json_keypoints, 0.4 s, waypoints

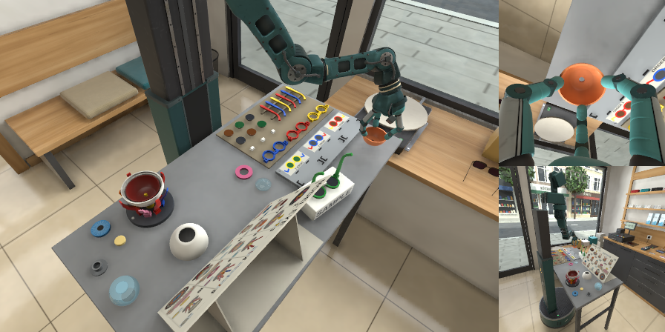R 457 326 87, 0 0 -100, -100 10 0, 61, tips 0 -40 152, 37 21 152, -29 17 152. Base. Camera 579 -535 759, -40 52 -75, 78 62 1
{"arm": {"points": [457.1, 325.9, 206.8, 497.7, 322.5, 86.8, 417.0, 330.3, 86.7], "thumb": [0.0, -40.1, 151.8], "index": [36.6, 21.1, 152.1], "middle": [-29.5, 17.0, 152.2]}, "base": [0.0, 0.0, 0.000]}

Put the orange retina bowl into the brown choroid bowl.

{"arm": {"points": [457.0, 325.3, 216.6, 489.9, 322.3, 96.6, 424.1, 329.0, 96.6], "thumb": [0.0, -33.9, 150.3], "index": [26.0, 14.9, 149.4], "middle": [-18.7, 11.1, 148.4]}}
